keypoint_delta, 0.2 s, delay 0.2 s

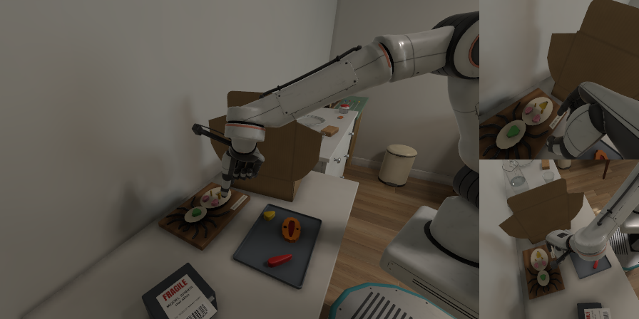R -49 403 594, -28 96 1, 26 6 96, 33, tips 21 28 176, 21 104 178, 9 61 105, -14 57 94, -30 55 84. Camera 549, -2 46 89, 100 3 0

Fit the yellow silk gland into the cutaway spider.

R544503489498503523528502509t500500500i499500500m500500500r500500499l500500500
